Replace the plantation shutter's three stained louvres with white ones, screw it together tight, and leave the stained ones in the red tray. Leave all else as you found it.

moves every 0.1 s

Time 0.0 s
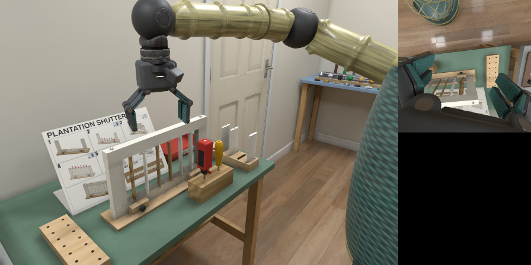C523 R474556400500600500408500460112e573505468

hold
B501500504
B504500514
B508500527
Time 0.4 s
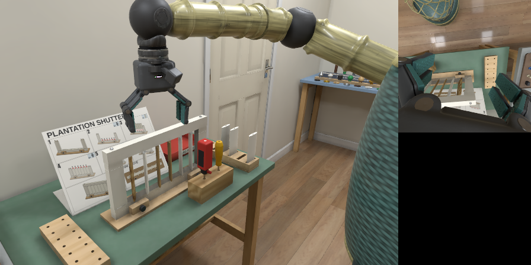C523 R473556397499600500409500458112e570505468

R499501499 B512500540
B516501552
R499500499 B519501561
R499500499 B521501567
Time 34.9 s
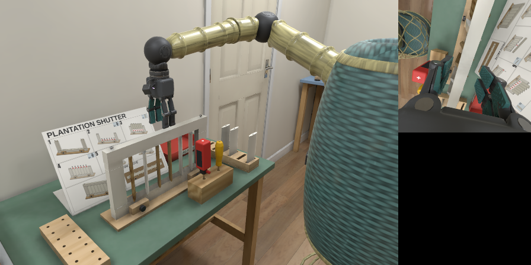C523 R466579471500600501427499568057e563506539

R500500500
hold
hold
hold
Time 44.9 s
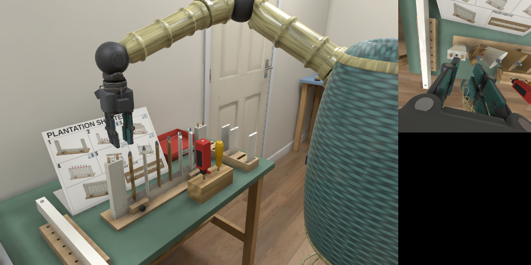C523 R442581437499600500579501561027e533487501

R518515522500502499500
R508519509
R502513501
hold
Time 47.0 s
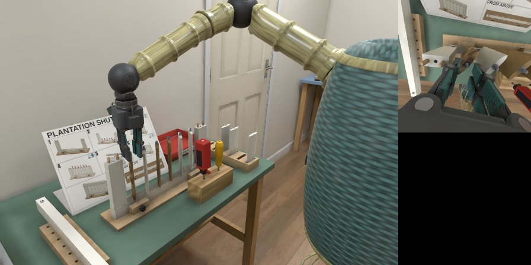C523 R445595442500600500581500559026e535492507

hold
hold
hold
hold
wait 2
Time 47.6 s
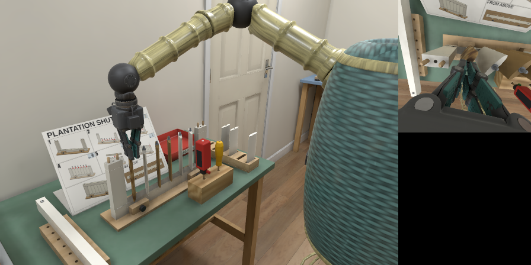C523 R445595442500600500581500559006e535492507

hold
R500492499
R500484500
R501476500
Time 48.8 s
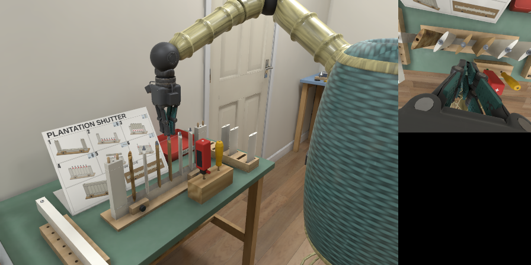C523 R475583460499600500581501559006e563482524

R547500531e547501528
R547499531e549503527
R546500530e549504525
R546500530e551505523
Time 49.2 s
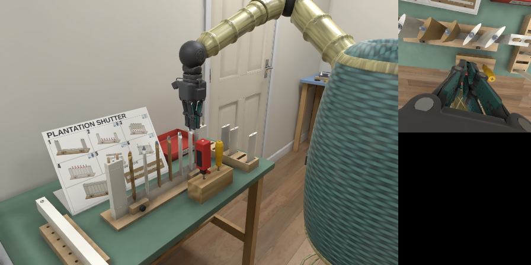C523 R495583473499600500581501559006e585482536

R547500530501500499500e554507522
R546499530e555510520
R547500531
R547500531
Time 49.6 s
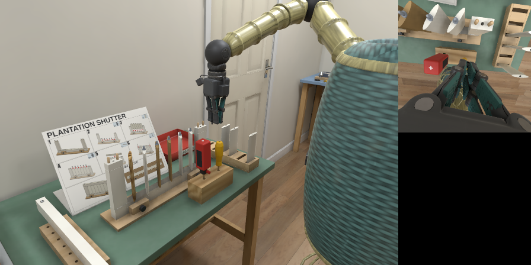C523 R516583486499600500580501559006e610487545

R547500530
R547500530
R547500530e564531511
R547500530e565538509
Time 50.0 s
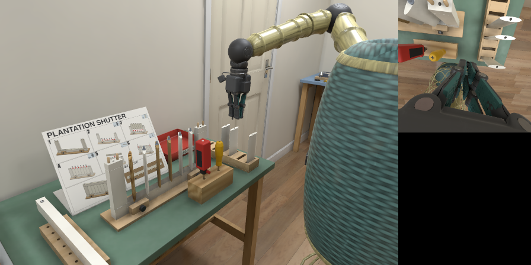C523 R537583499498600500580501559006e639498551

R546501531e564542505
R545503530e561548502
R543508528
R532523520501501498500
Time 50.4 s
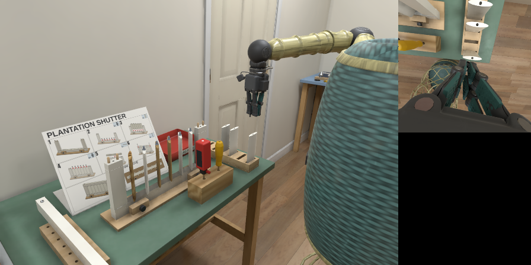C523 R556586511498600500580502559006e667520552

R519539512
R508539506
R502528501
R501514499
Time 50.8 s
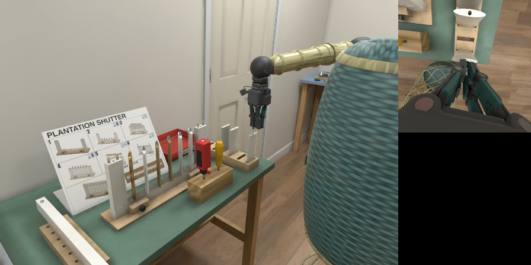C523 R559600513500600500581500559006e672530552

hold
hold
R499500499
hold
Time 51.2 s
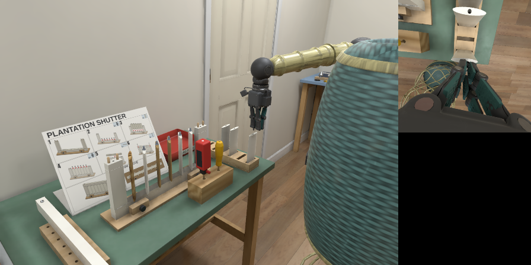C523 R559601513500600500581500559006e672531552

R498505497
R498511496
R498512497
R499509498
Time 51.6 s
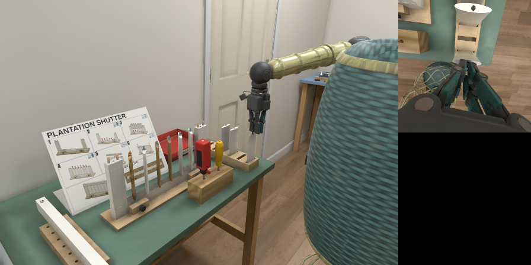C523 R558605512500600500581500559006e670529552

R500508499
R500508499
hold
R500501500
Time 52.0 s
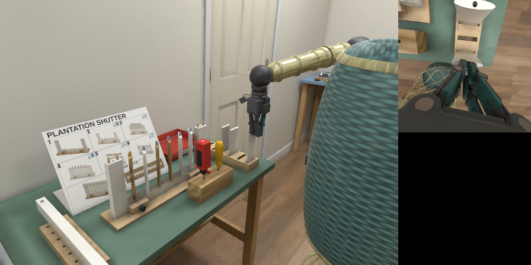C523 R558607512500600500581500559006e669530553

hold
hold
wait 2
R499499499500500500516
R499498499
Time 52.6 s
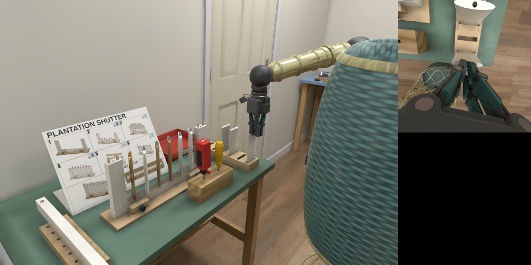C523 R558607512500600500581500559011e669530553

R500498500
hold
hold
hold
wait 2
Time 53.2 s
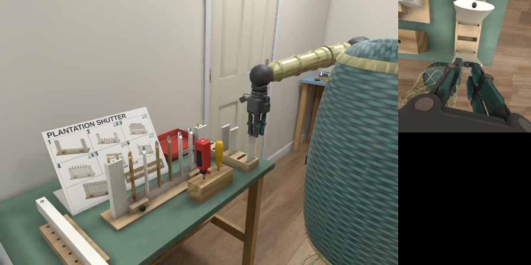C523 R558607512500600500581500559022e670530553

R500485499
R499469499500501500500
R497457498500502500500
R493453495500504500500
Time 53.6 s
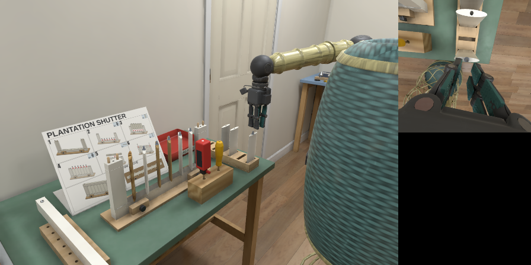C523 R558596512499600500582500558022e671528552

R479464487500505500500
R464480479500505500500e453450502
R455492474500504499500
R452498471500504500500
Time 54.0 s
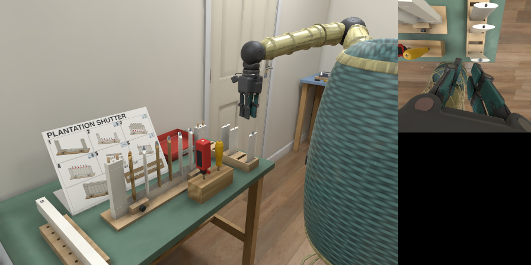C523 R545585505500600501586500552022e653508552

R452500471499505501500
R452500471499505501500
R452500472499504501500e435473488
R451500471500504501500e437479487
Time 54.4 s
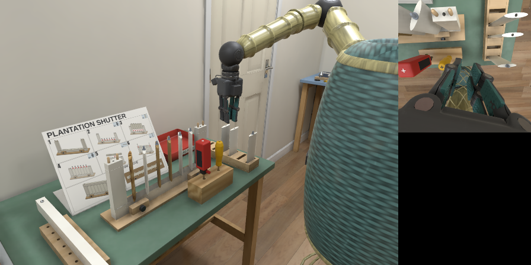C523 R524585493500600501589500546022e624491548

R452501470500504501500
R452501471499504501500
R451500471499505501500
R452500471500505501500
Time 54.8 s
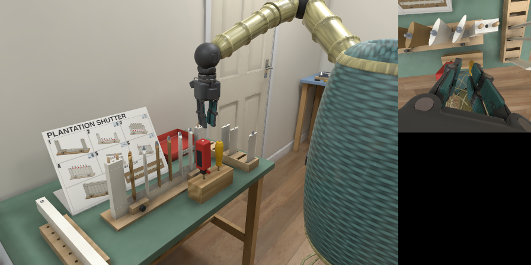C523 R503585481500600501592499539022e597483540

R452501471500504501500
R452501471499504501500e449498479
R452501471499505501500e451501478
R453501472500505501500e453501475
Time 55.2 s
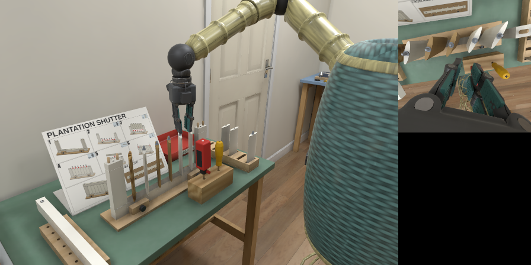C523 R482585469500600500594499533022e574481530

R452500471500504501500
R452500471500504501500
R452501471500504501500
R453501471500505501497
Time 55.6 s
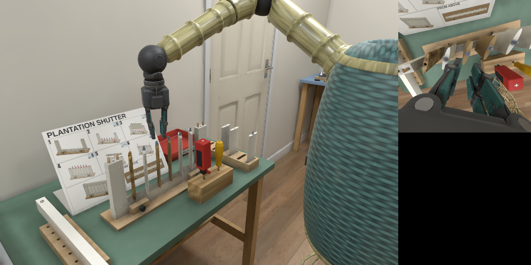C523 R461585457501600501596499527022e553482518

R454501473500505501497
R457502475499504501500
R470508482499503501500
R484513490500502501500
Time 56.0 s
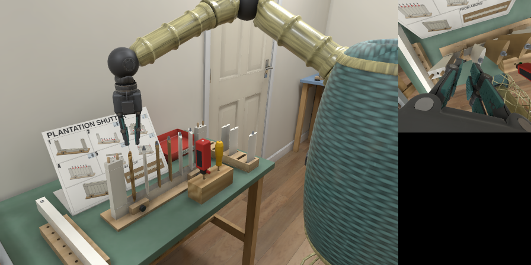C523 R444586447501600500598499521019e539486506

R494510497
R499503499500501501500
R500500500
hold
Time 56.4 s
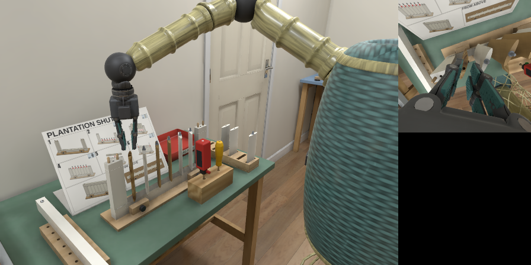C523 R442589446500600500598500520019e537487505

hold
hold
hold
R501500500
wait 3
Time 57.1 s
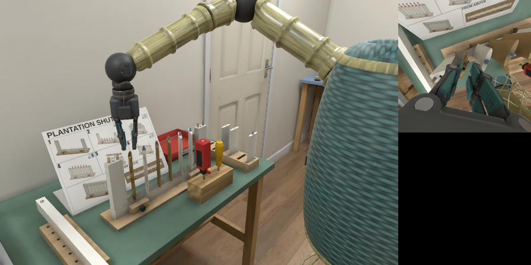C523 R442589446500600500598500520019e537487505

R500508500
R499518500500499501500
R499523500
R500522500
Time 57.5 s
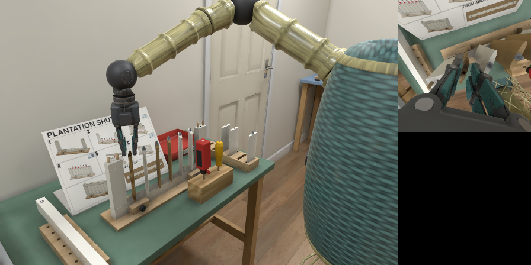C523 R442595446499600500598501521019e535490506

R501518500
R500514499
R500509499
hold
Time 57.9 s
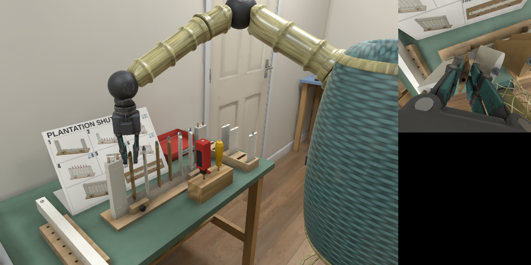C523 R442602446499600500598501521019e533493506

hold
R500499500500500500481
hold
hold
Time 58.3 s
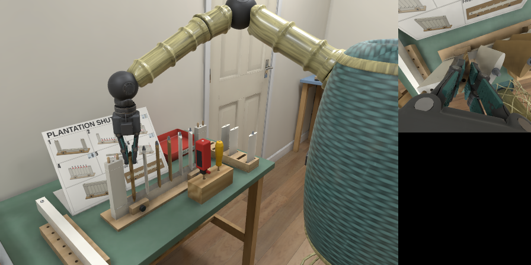C523 R442602446499600500598501521011e533493506

hold
hold
hold
R500494500
R500486500
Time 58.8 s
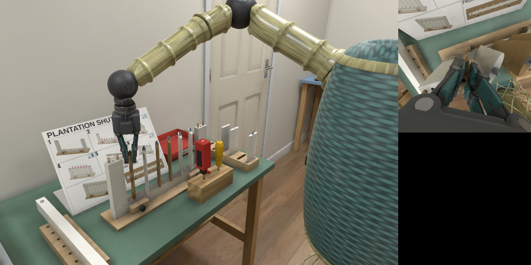C523 R442600446499600500598501521011e533493506

R500478500
R500472499
R500461500
R500451500
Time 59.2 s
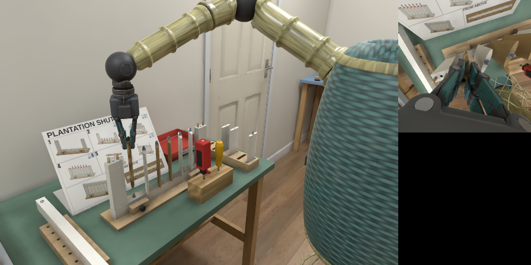C523 R442585446499600500598501521011e537487505

R500446500
R501446500
R500445499499498501500
R499446500498497502500e515486503
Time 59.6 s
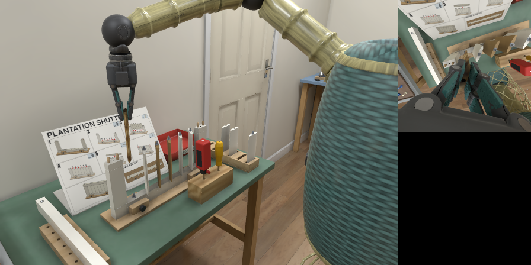C523 R442561446497600499597503522011e544478504

R500446505498496503500e516488506
R500450513498495503500
R501463528498495503500
R501477543498495504500
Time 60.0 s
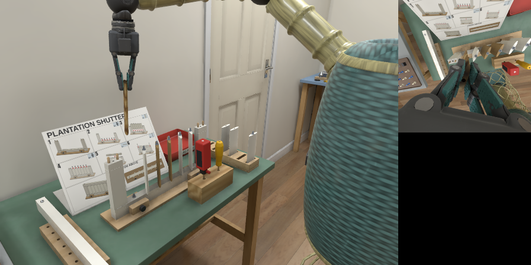C523 R443542455492600496595508529011e552474509

R502490552497495504500
R503497555498495503500
R502499554499496503500
R502499553499496503500
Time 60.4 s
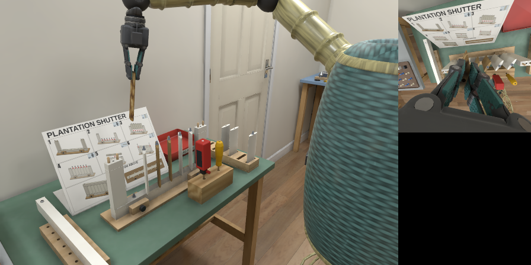C523 R444540479488599492592514536011e563479522

R502498554498495503500
R502498555498495504500
R502499555498496504500
R502499553499496503500
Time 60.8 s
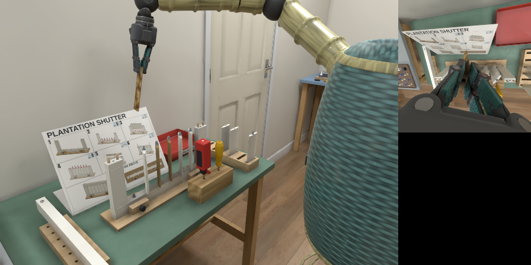C523 R445540503483598488589521542011e571486532

R502498553499496503500
R503498554498496503500
R503499554498496504500
R502498554499495504500
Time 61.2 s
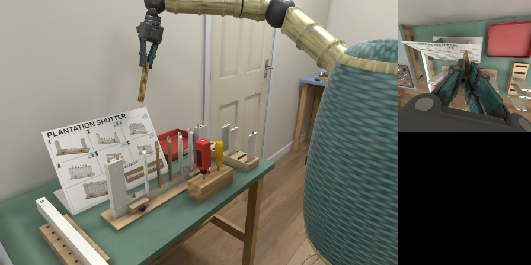C523 R446539527479596483584526547011e577493539

R502498553499495503500
R502498553499496503500
R502498554498496504500
R503499553498496504500
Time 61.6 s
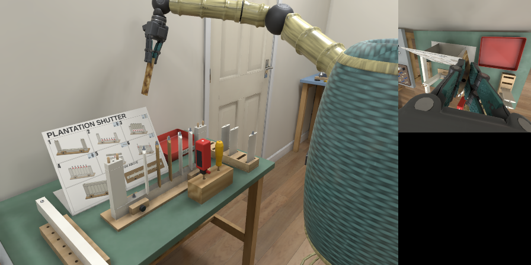C523 R447538551475595479579532552011e579499543

R503503553499496504500
R502510549499495504500
R501525535498495504500
R501542520498495504500
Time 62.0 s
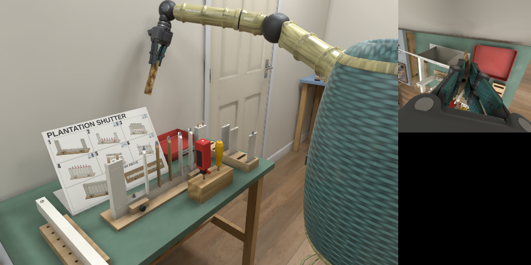C523 R448546569472592474573538556011e577508546

R501552508499495504500
R502553502499496503500
R501553499498496503500
R501553500498496504500
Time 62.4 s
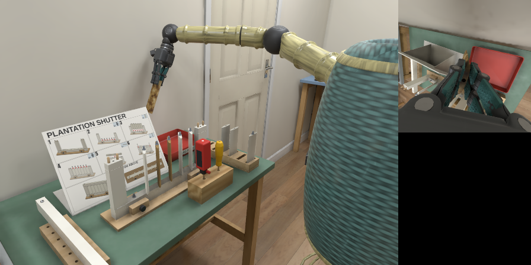C523 R449570571469590470567543560011e580519551

R501555500498495504500
R502554500498495504500
R501553500498496503500
R501549500498496503500
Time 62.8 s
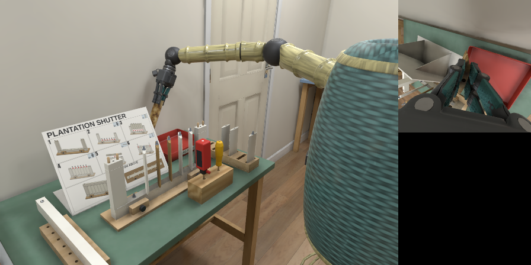C523 R449593571467588465561548563011e582532554

R501539500499497503500
R502527500499498502500
R502513500
R500503499
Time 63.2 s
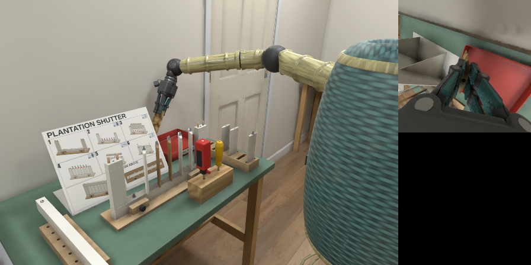C523 R450604572466586463557551564011e582539555

hold
hold
hold
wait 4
R498511498
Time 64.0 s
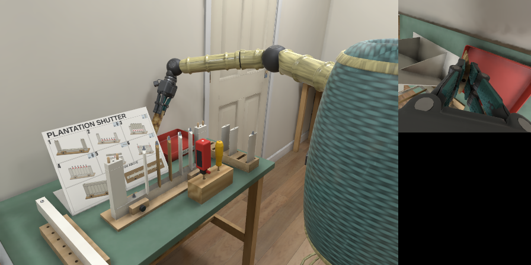C523 R450604572466586463558550564011e582539555

R497523498
R497529498500501500500
R498526498
R499519498
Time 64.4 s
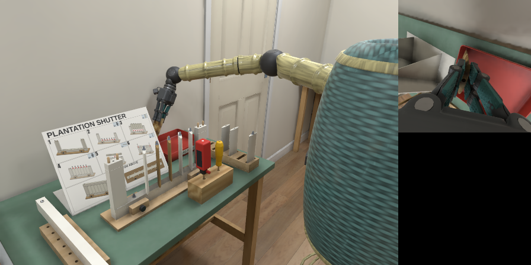C523 R448615571466586463558550564011e580544555

R501515499501500500515
R505514504
R509517509500500500528
R510521511
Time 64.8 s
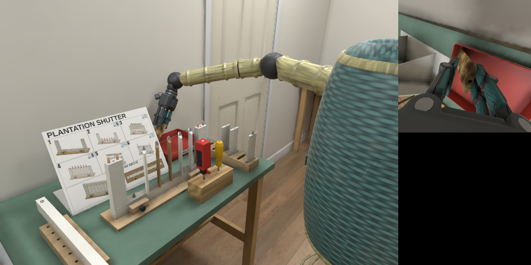C523 R450622573466587463558550564040e581548555

R509522510500500500510
R508522508
R508523507501500500505
R507524507
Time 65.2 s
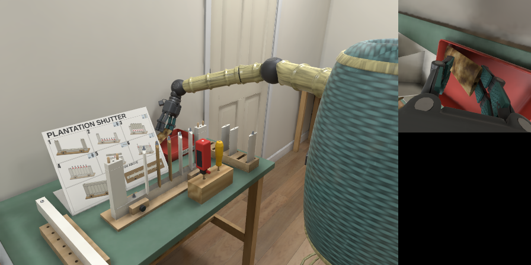C523 R454632577466587464558550564055e582553556

R506524506
R505522505
R504518504
R503510502
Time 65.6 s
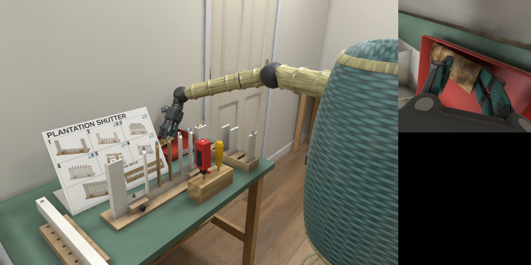C523 R456642580466587464558550564055e582558555

R501503500
hold
R500499499
R500498500
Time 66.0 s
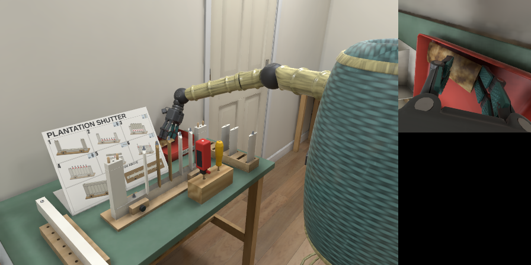C523 R457643580466587464558550564055e582558555

R504496504
R508491508
R508482509
R506473507500501500500
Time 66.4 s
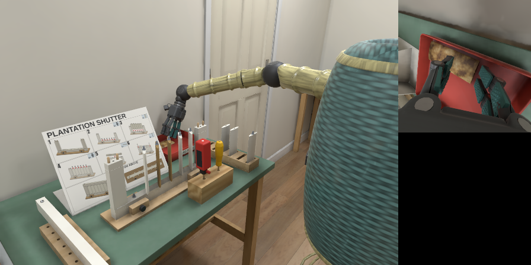C523 R459637583465587464558550564055e584556556

R505463503500505498500
R505456500500508497497
R504454498500512495500
R504456496500516494495e514472503
